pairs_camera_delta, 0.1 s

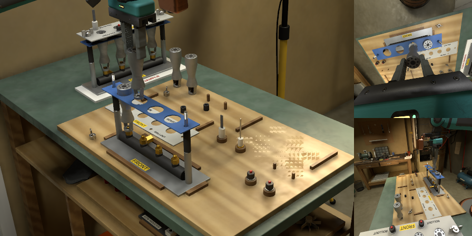R -93 -149 1240, 5 88 48, -64 -34 68, 35. Camera 1608, -5 -87 -48

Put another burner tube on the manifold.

position x=+1 y=+2 z=+1 grip=-9
